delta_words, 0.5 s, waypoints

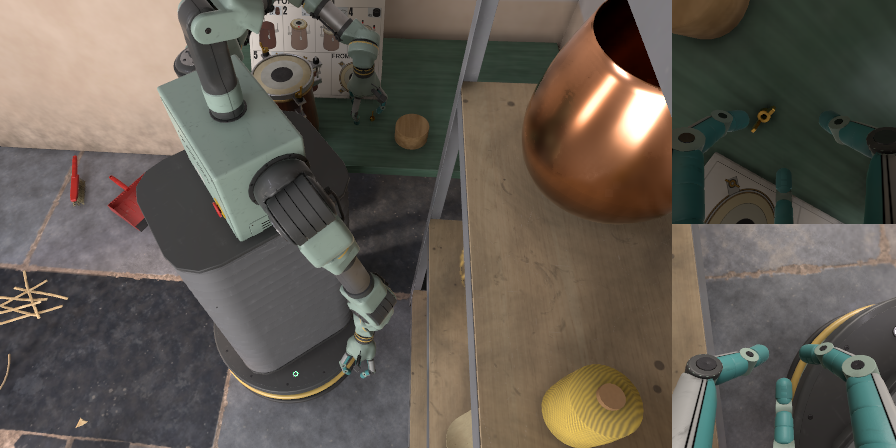R -1 1506 392, -15 91 -39, -74 15 65, 36, tips 0 -26 146, 22 13 147, -22 13 147. L 39 1038 1059, 0 100 1, -45 0 -90, 78, tips 0 47 147, 41 -23 147, -40 -23 147. Base. Camera 1839, -4 85 53, 100 4 0

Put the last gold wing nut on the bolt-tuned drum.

R right 0 tipaway 0 open 1t500500501i501500500m500500500 L right 16 up 2 near 1 cw 7 close 27t500483488i491505493m509506493 B500500500
